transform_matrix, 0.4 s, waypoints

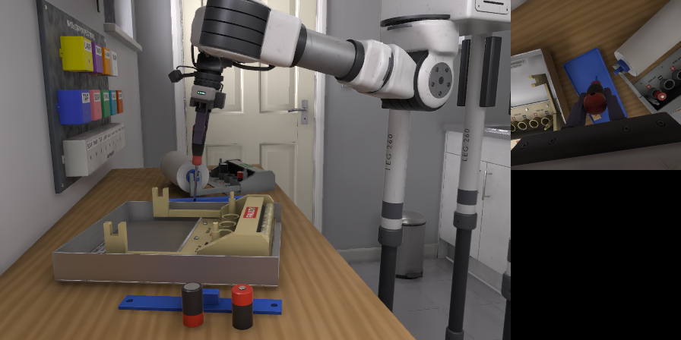R 521 -382 169, 15 -9 -98, -52 -85 0, 31. Base. Camera 861 565 278, -45 -87 -19, -89 46 -1
matrix: 0.841 -0.519 0.152 0.521 -0.511 -0.855 -0.088 -0.382 0.175 -0.004 -0.985 0.169; gripper: 0.031
base: 0.000 0.000 0.000

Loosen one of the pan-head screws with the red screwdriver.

matrix: 0.853 -0.516 -0.076 0.522 -0.514 -0.856 0.049 -0.383 -0.091 -0.003 -0.996 0.159; gripper: 0.028
